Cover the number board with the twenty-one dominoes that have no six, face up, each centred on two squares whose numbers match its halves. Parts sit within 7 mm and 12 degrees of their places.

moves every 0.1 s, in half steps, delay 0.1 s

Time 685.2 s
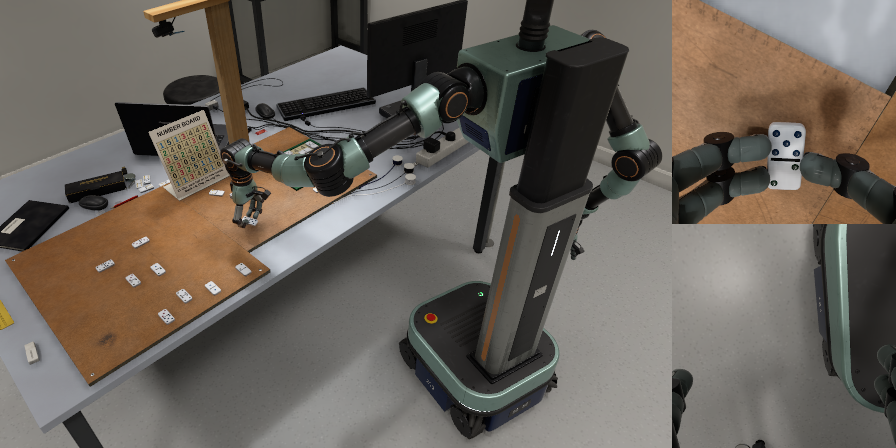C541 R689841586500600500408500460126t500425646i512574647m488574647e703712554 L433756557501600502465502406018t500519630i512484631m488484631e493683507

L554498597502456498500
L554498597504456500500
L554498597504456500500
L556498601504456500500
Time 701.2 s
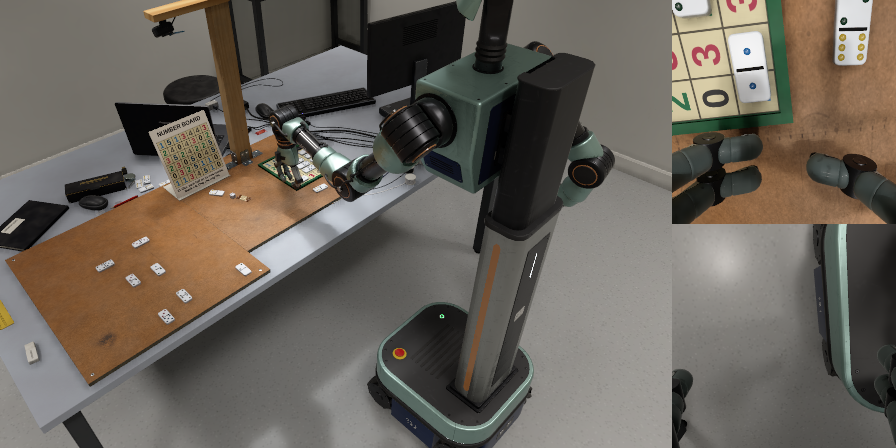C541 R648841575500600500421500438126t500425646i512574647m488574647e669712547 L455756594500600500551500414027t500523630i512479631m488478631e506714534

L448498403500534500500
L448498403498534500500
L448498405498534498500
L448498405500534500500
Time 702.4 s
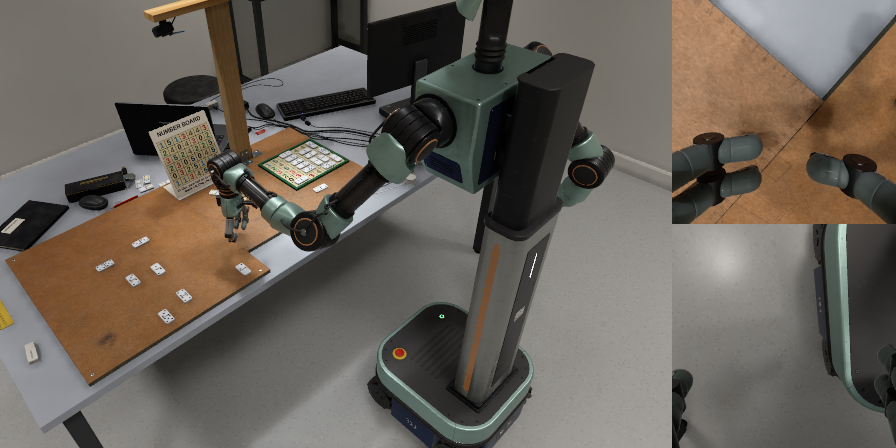C541 R648841575500600500421500438126t500425646i512574647m488574647e669712547 L420756533500600500477501403027t500523630i512479631m488478631e481709482

L450498405500534500500
L449498407500532500500
L449498407498532502500
L449496407500534502500
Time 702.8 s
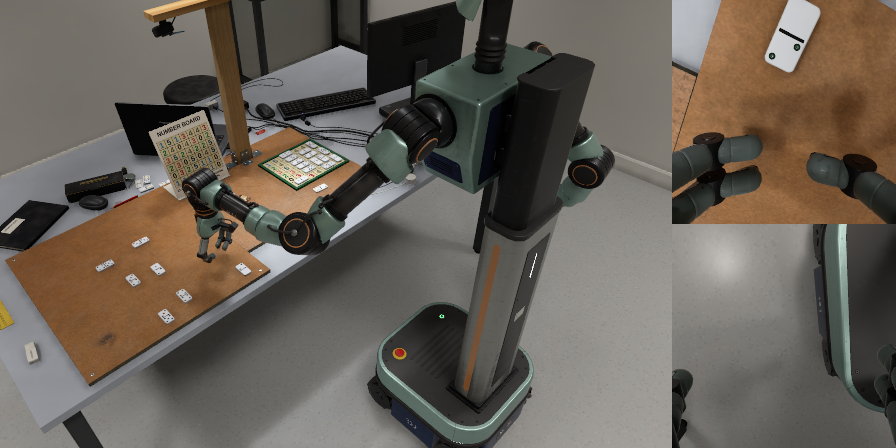C541 R648841575500600500421500438126t500425646i512574647m488574647e669712547 L409756512501600500453501411027t500523630i512479631m488478631e477700471

L449496409500534500500
L451496413500532500500
L457498421500528502500
L469498442498520502500
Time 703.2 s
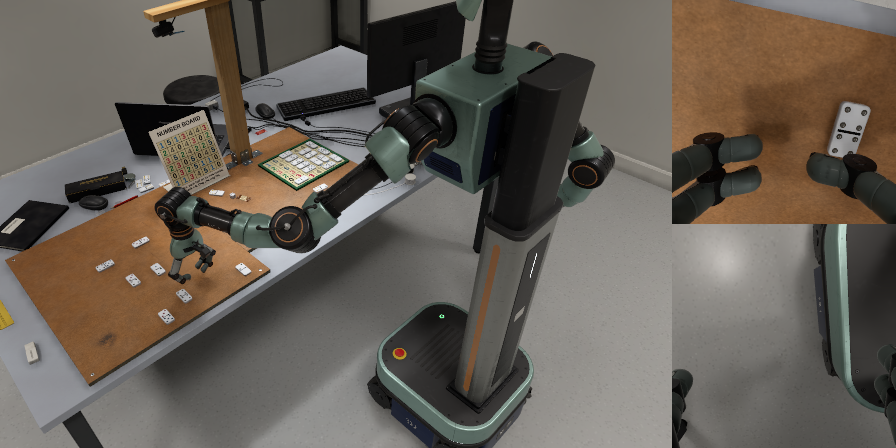C541 R648841575500600500421500438126t500425646i512574647m488574647e669712547 L398756492501600501434501425027t500523630i512479631m488478631e473693468

L480498461498514502500
L491498481498508502500
hold
hold
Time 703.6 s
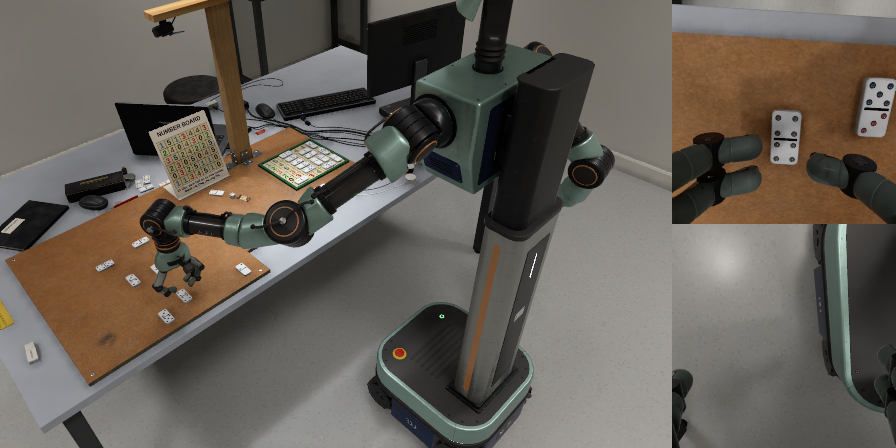C541 R648841575500600500421500438126t500425646i512574647m488574647e669712547 L394756485500600500427500432027t500523630i512479631m488478631e471691469

L502498502500500500500
hold
hold
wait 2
L504496502
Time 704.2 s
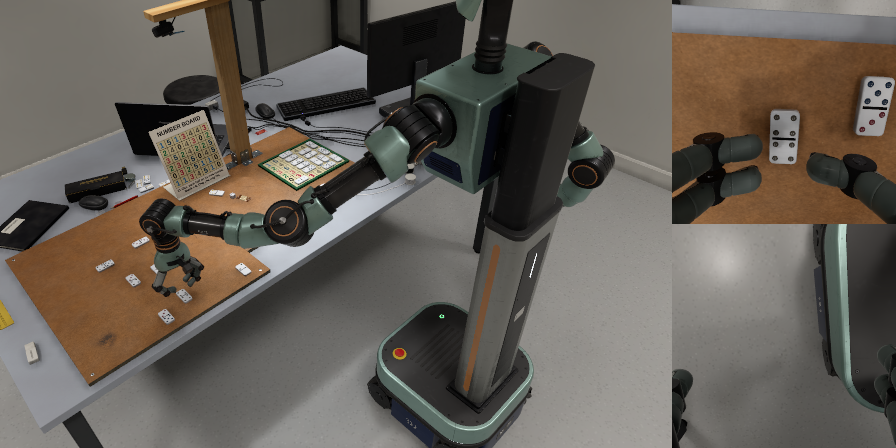C541 R648841575500600500421500438126t500425646i512574647m488574647e669712547 L394756485500600500427500432027t500523630i512479631m488478631e471691470

hold
hold
L502496500
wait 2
L502518500
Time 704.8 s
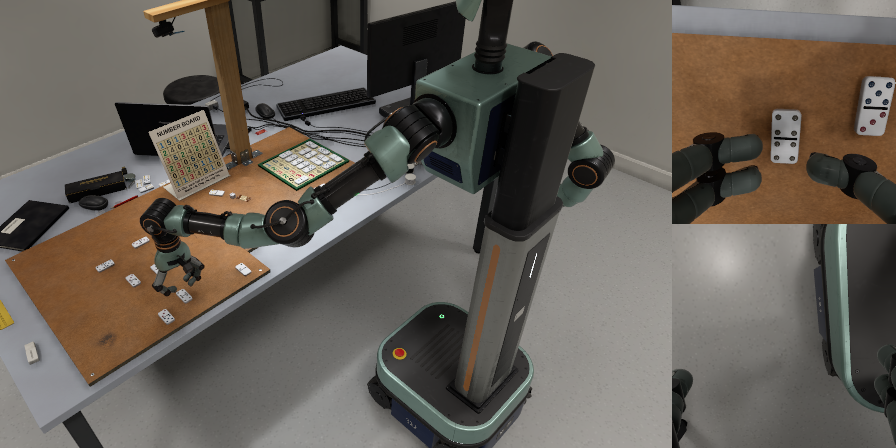C541 R648841575500600500421500438126t500425646i512574647m488574647e669712547 L394756485500600500427500432027t500523630i512479631m488478631e471691469

L502538500
L502538502
L502524502
L502512500
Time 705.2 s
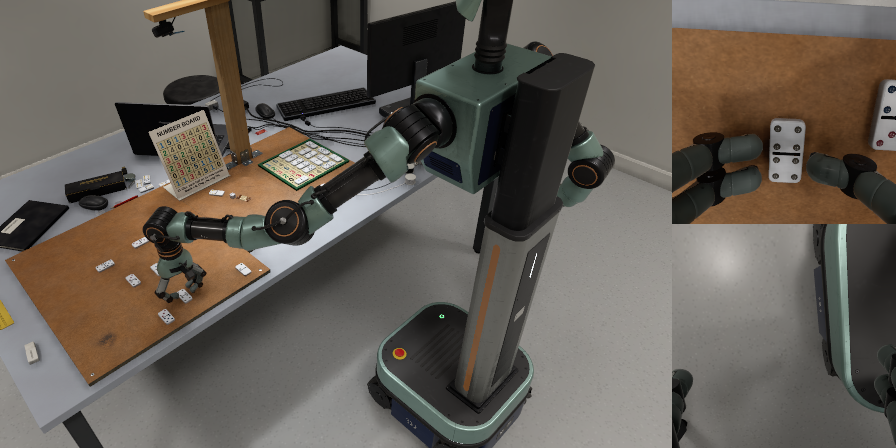C541 R648841575500600500421500438126t500425646i512574647m488574647e669712547 L394763486501600500427501432027t500523630i512479631m488478631e471693473

hold
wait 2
Lt500494500i500505500m500505500
hold
Lt500495500i500505500m500505500
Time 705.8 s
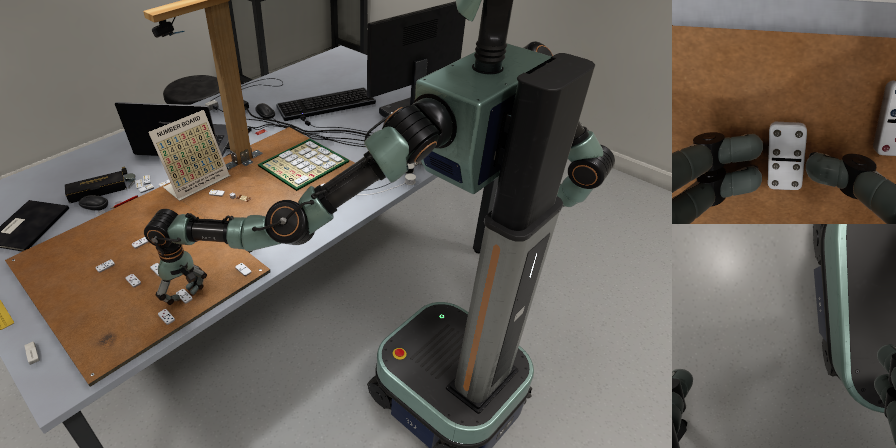C541 R648841575500600500421500438126t500425646i512574647m488574647e669712547 L394764485500600500427500432022t500520630i512481631m488481631e471693473

Lt500497500i500505500m500505500
Lt500502499i500501499m500501499
Lt500499498i500502499m500502499
hold
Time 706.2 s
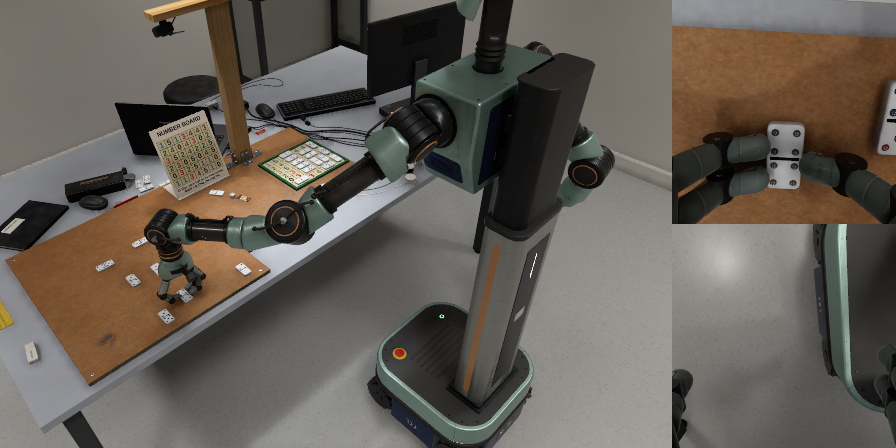C541 R648841575500600500421500438126t500425646i512574647m488574647e669712547 L394764485500600500427500432018t500519630i512484631m488484631e471693473

Lt500496498i500502499m500503499
L502494500
L502486500
L504476504500506500500
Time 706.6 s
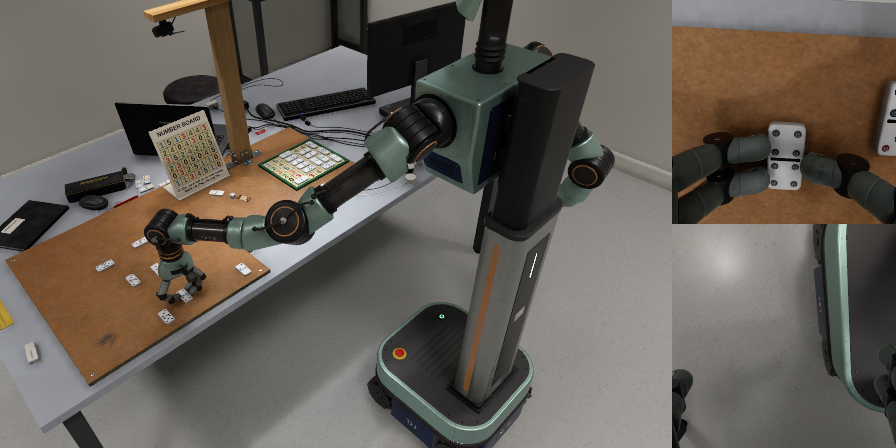C541 R648841575500600500421500438126t500425646i512574647m488574647e669712547 L394763485500600500427500432018t500519629i512484631m488484631e472693472

L509470511502516498500
L515470519502530496500
L520472527502546496500
L524480533504554494500
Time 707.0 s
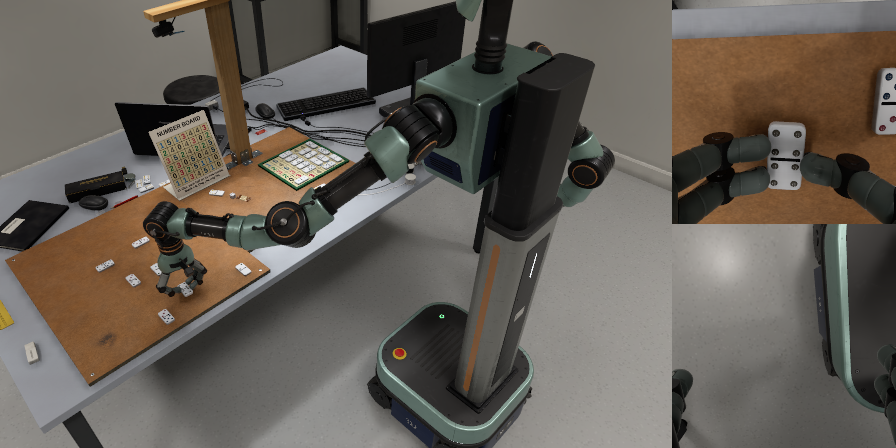C541 R648841575500600500421500438126t500425646i512574647m488574647e669712547 L396758488502600501416502445018t500519629i512484631m488484631e472693469

L526488534504556492500
L524494529502548494500
L519496523500536496500
L511496513500520496500
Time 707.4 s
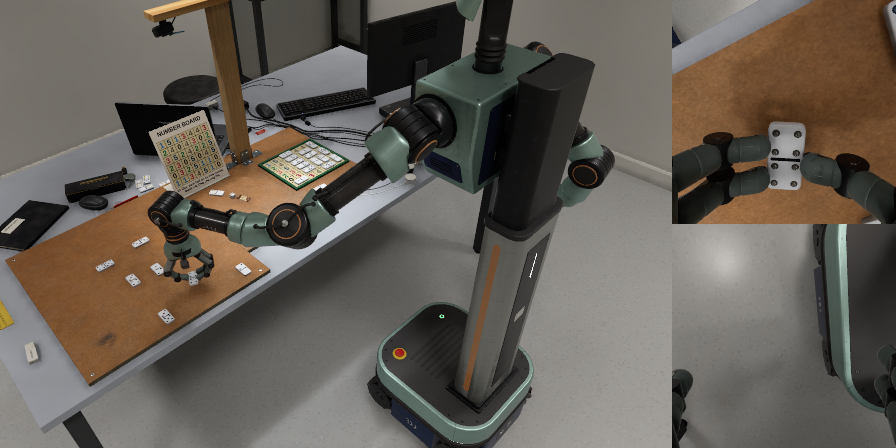C541 R648841575500600500421500438126t500425646i512574647m488574647e669712547 L401756495507600501402507480018t500519629i512484631m488484631e473694470

L504496506500508498500
hold
L502498500
hold
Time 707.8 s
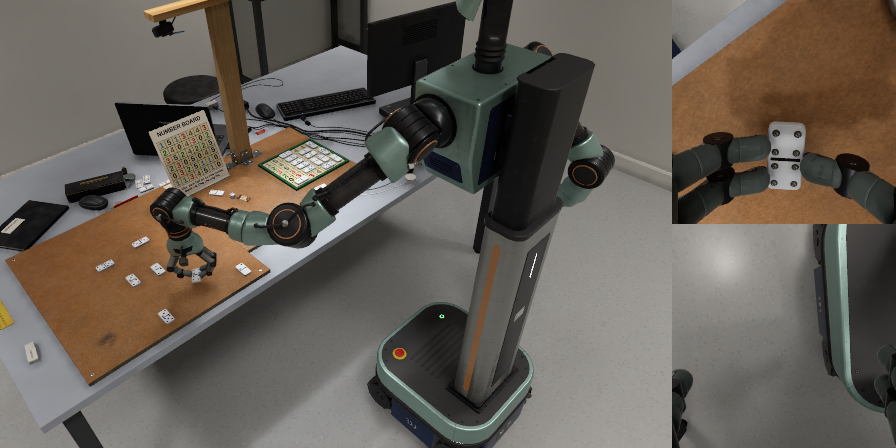C541 R648841575500600500421500438126t500425646i512574647m488574647e669712547 L402756496508600501401508486018t500519629i512484631m488484631e473694471

B500500498
B500500491
B500500481
B500500471
B500500462
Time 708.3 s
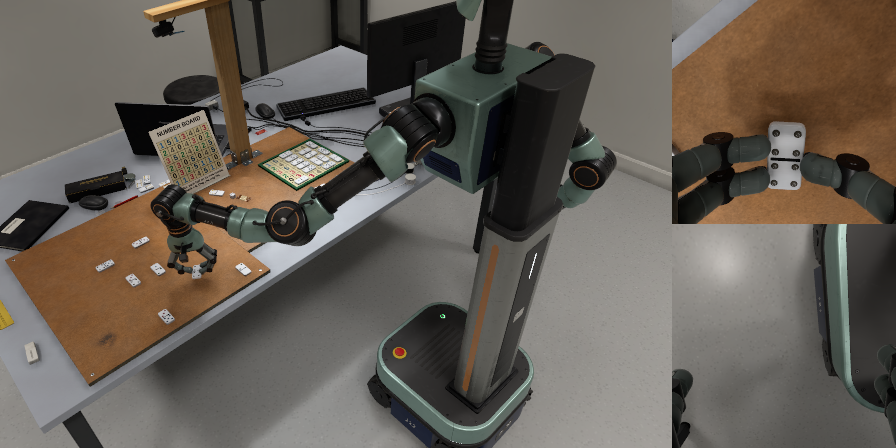C541 R650841573500600500419500441126t500425646i512574647m488574647e670712543 L401756503508600501401508490018t500519629i512484631m488484631e470694478

B500500452
B500500445
B500500438
B500500431
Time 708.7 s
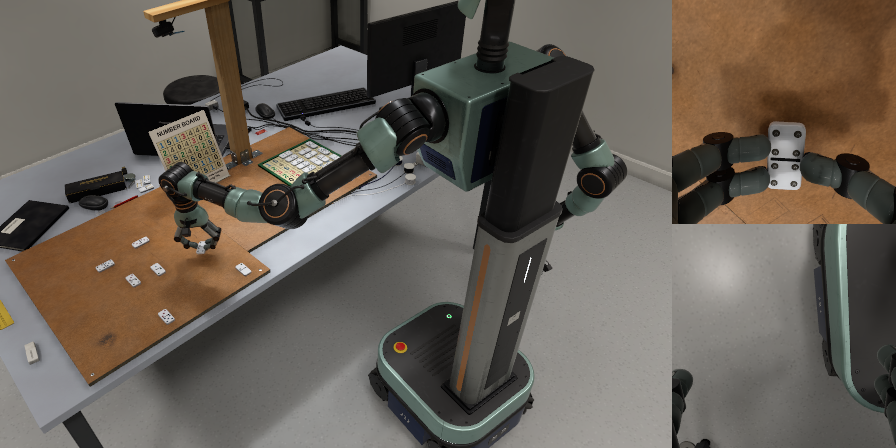C541 R657841564500600500411500454126t500425646i512574647m488574647e673712530 L400756532508600499400508505018t500519629i512484631m488484631e465694498

B500500426
B500500422
B500500421
B500500419
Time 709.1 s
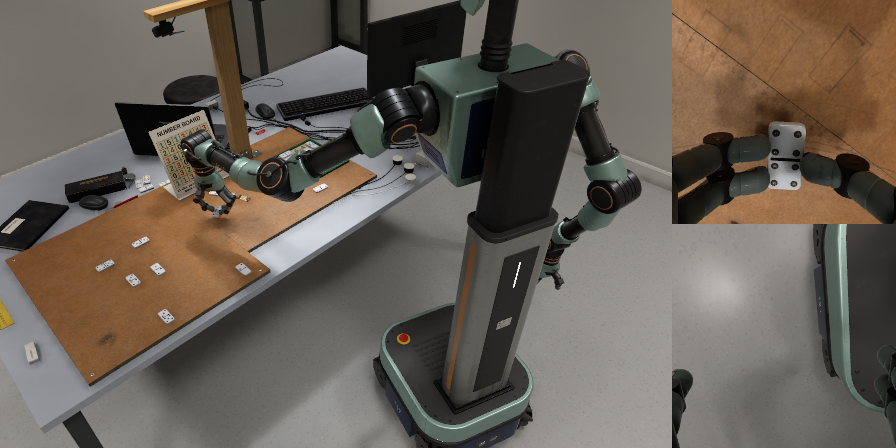C541 R665841548500600500403500475126t500425646i512574647m488574647e673712511 L408756575508600497404508527018t500519629i512484631m488484631e463694528

B500500420
B500500421
B500500425
B500500429
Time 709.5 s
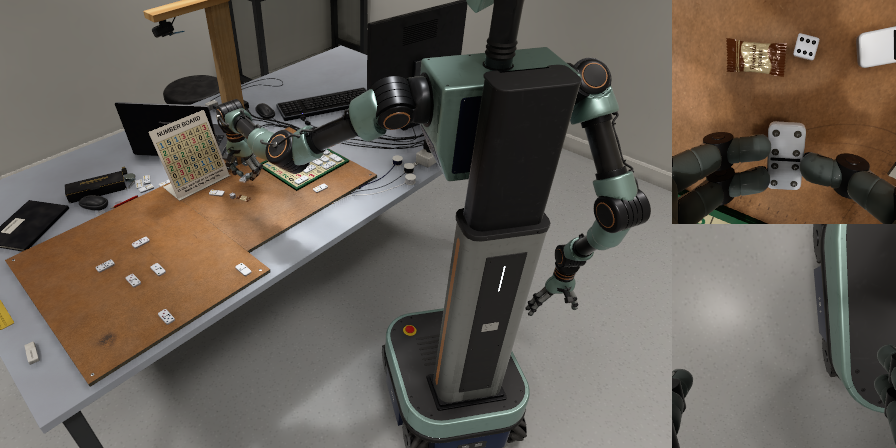C541 R669841530500600500400500499126t500425646i512574647m488574647e668712493 L426756618507600496413508549018t500519629i512484631m488484631e468694558

B500500432
B500500441
B500500448
B500500456
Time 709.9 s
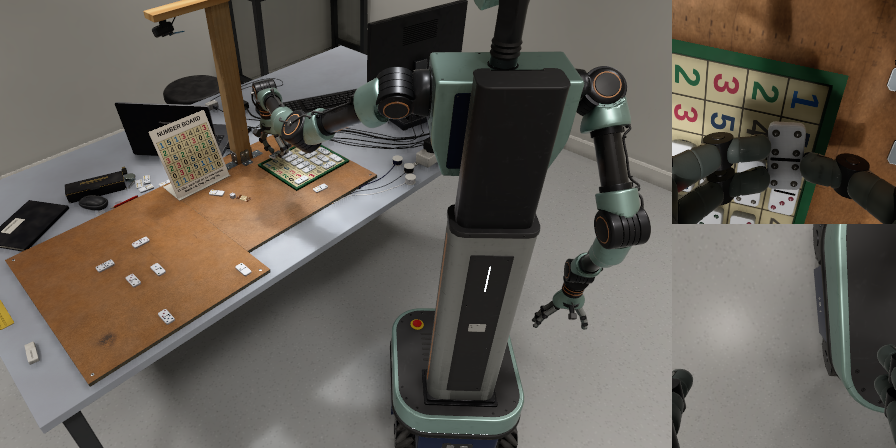C541 R669841515500600500402500518126t500425646i512574647m488574647e661712479 L448756648506600494425508565018t500519629i512484631m488484631e477694581

B500500465
B500500475
B500500484
hold
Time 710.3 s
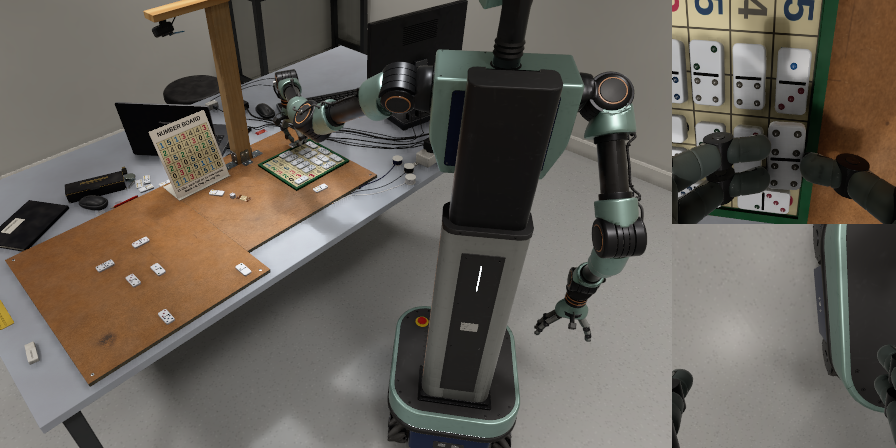C541 R668841507500600500404500528126t500425646i512574647m488574647e657712474 L461756662505600494431508572018t500519629i512484631m488484631e482694590

hold
L500500498 B500500500
L502510498
L504522500
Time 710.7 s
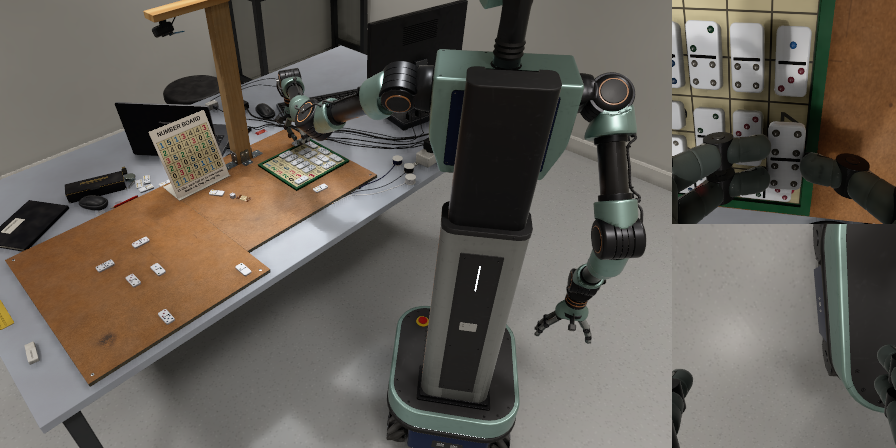C541 R668841507500600500404500528126t500425646i512574647m488574647e657712473 L461756663505600494432508573018t500519629i512484631m488484631e482695591

L504526500
L502522498
L500512498
hold
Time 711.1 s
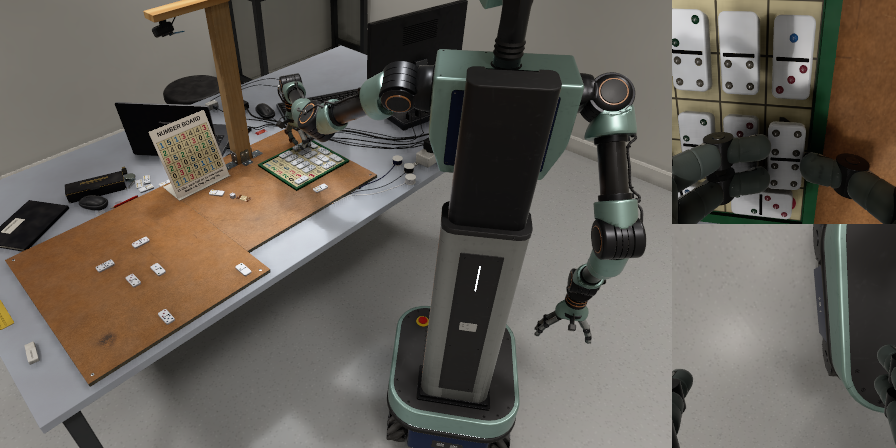C541 R668841507500600500404500528126t500425646i512574647m488574647e657712473 L462762663505600494432508573018t500519629i512484631m488484631e484696591

hold
hold
L502496500t500498499i500501499m500502499
L502494500t500500501i500501500m500501500
L502494498t500502500i500498500m500498500
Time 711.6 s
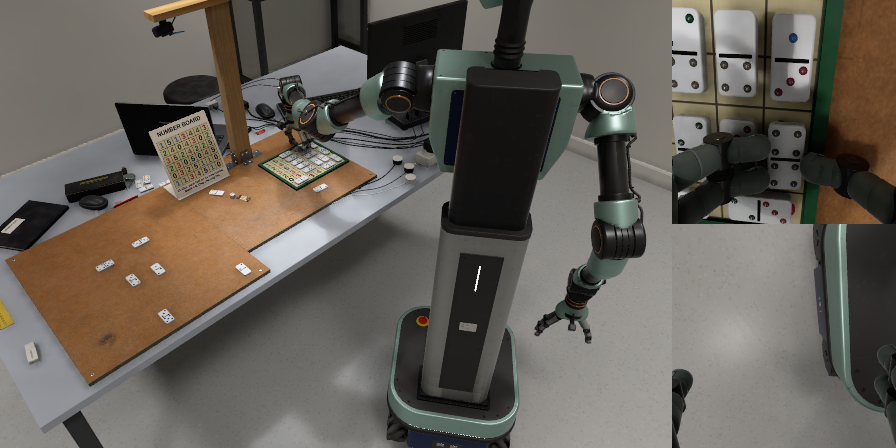C541 R668841507500600500404500528126t500425646i512574647m488574647e657712473 L462762663505600494432508573018t500519629i512484630m488484631e484696591

L500492498t500503500i500497500m500497500
L500488498t500504499i500495500m500494500
L500482498500498500500i500496500m500496500
L494480492500488502500t500501500
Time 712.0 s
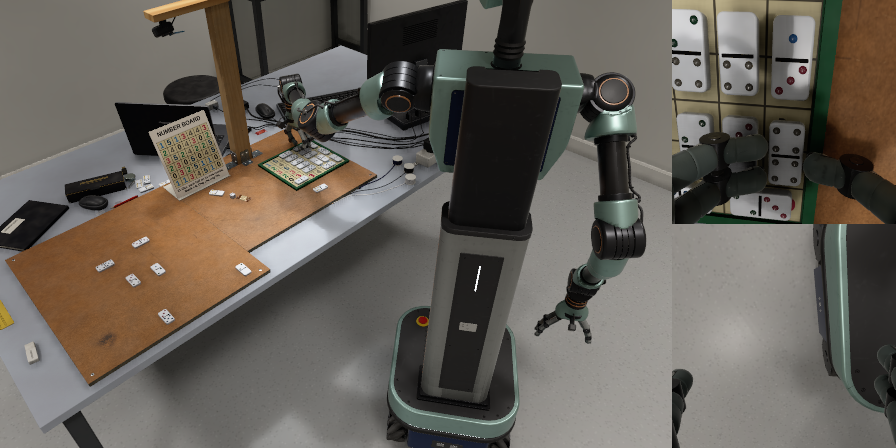C541 R668841507500600500404500528126t500425646i512574647m488574647e657712473 L462760663505600494432508572025t500522629i512480630m488480631e483696591

L485478485502474502500
L473482476504458502500
L466486470504444504500
L462490464502434504500
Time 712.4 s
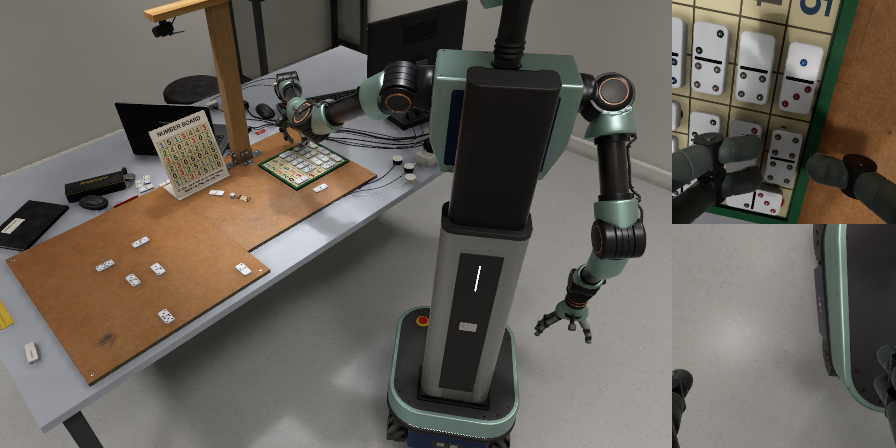C541 R668841507500600500404500528126t500425646i512574647m488574647e657712473 L457757659505600497416506554027t500523629i512479631m488479631e477692584

L460492462502430504500
L460494464502430506500
L466496468502438506500
L475498477502454504500
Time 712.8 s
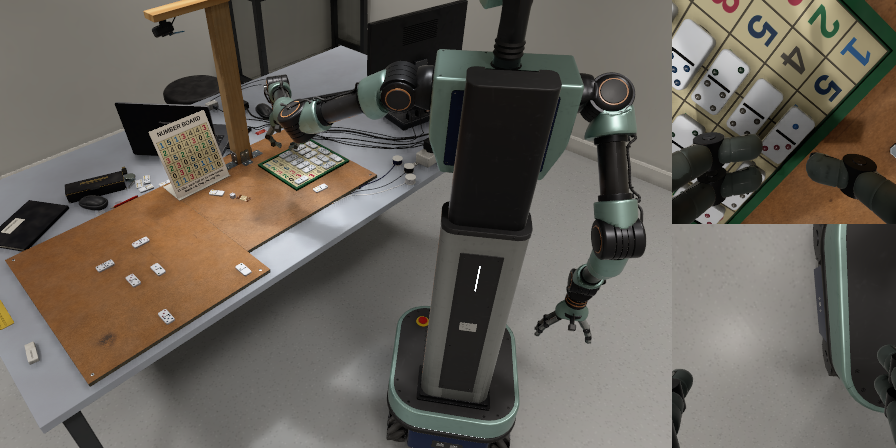C541 R668841507500600500404500528126t500425646i512574647m488574647e657712473 L448756652501600499400501506027t500523629i512479631m488479631e469685575

L483498483500470502500
L492498492500484500500
hold
hold
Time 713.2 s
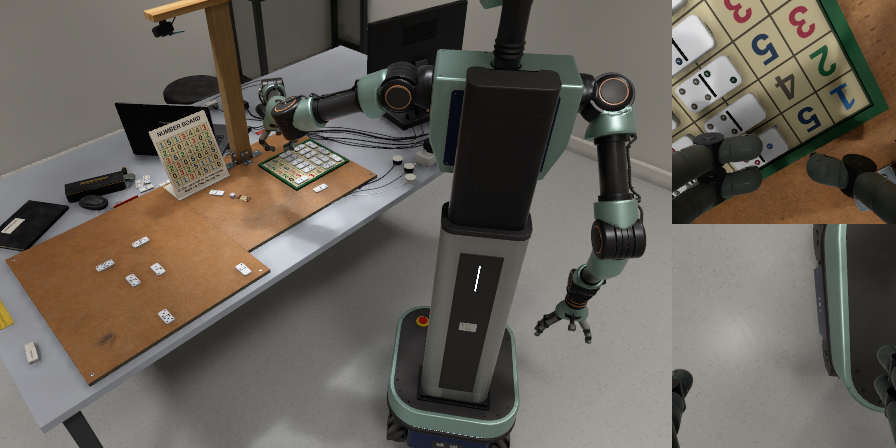C541 R668841507500600500404500528126t500425646i512574647m488574647e657712473 L445756649500600500401500486027t500523629i512479631m488479631e467683574

hold
B497501503
B490503512
B479505525
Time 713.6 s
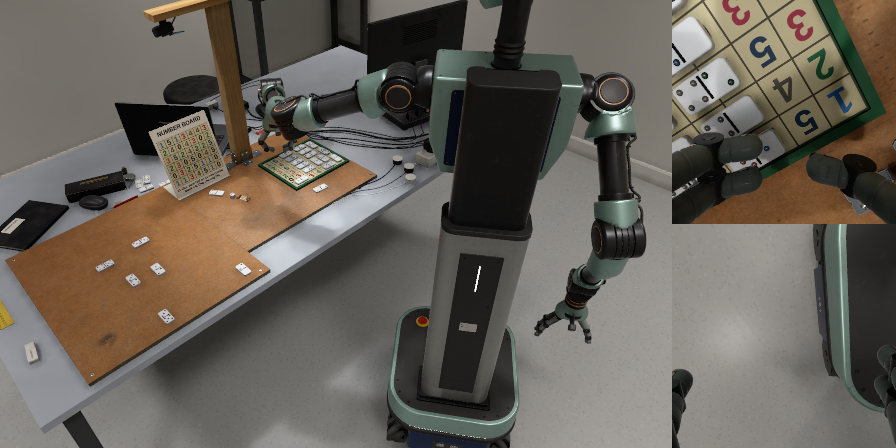C541 R668841507500600500404500527126t500425646i512574647m488574647e657712473 L443756646500600499401500485027t500523629i512479631m488479631e466683570

L498496494 B467508538
B457510549
B448512559
B441513567
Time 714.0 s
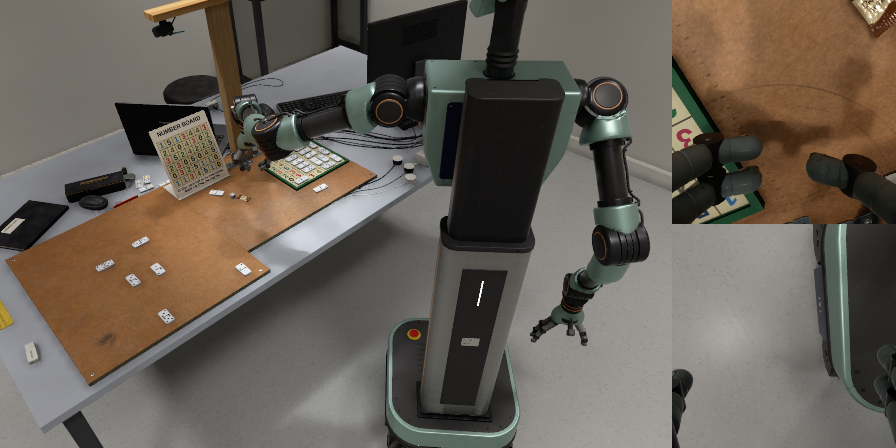C541 R662841501500600500401500513126t500425646i512574647m488574647e656711466 L419756606500600499404500471027t500523629i512479631m488479631e453683535

B438513571
B436513574
B435513575
B439513571
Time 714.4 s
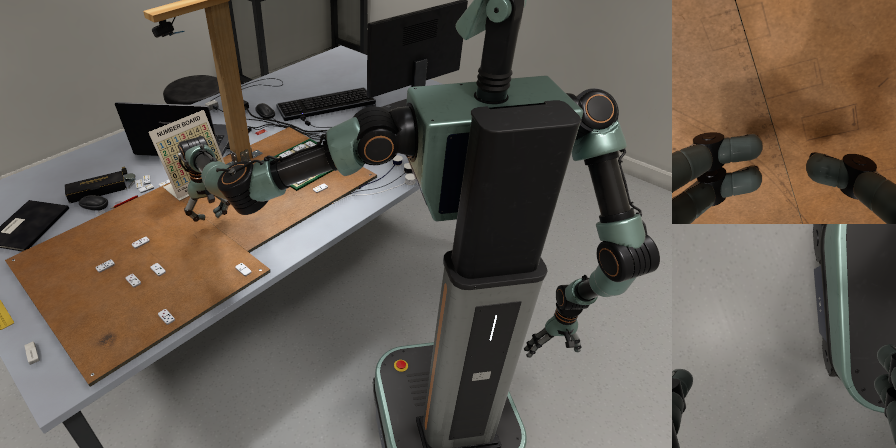C541 R655841490500600500400500491126t500425646i512574647m488574647e657712455 L395756540501600500413500451027t500523629i512479631m488479631e443683479

B442512567
B450511558
B458509549
B467508540
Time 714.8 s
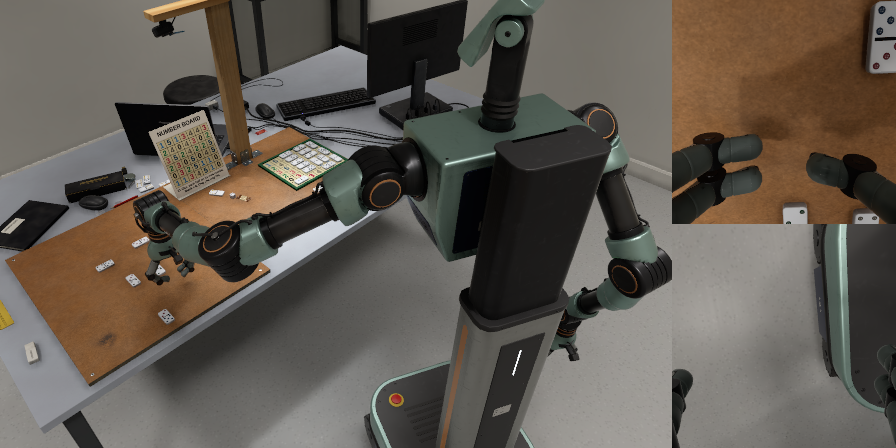C541 R651841480500600500404500473126t500425646i512574647m488574647e660712447 L387756482500600500423501436027t500523629i512479631m488479631e445683431

B479505526
B489503513
hold
hold
